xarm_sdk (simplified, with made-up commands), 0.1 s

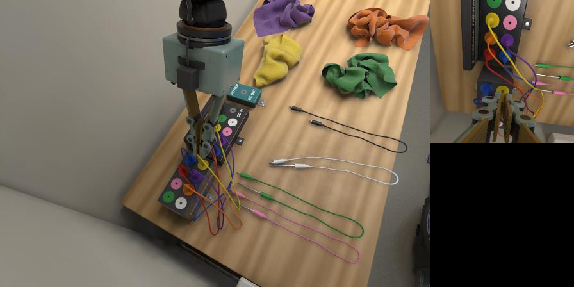R 1034 377 144, -1 42 -91, -100 -1 1, 4. Base. Camera 825 552 615, 34 -36 -87, -87 -47 -14
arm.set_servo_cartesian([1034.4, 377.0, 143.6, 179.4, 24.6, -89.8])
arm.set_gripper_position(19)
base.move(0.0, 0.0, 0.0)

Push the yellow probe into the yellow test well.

arm.set_servo_cartesian([1033.2, 377.8, 118.6, 179.4, 24.1, -89.8])
arm.set_gripper_position(0)
base.move(-0.1, 0.1, 0.0)
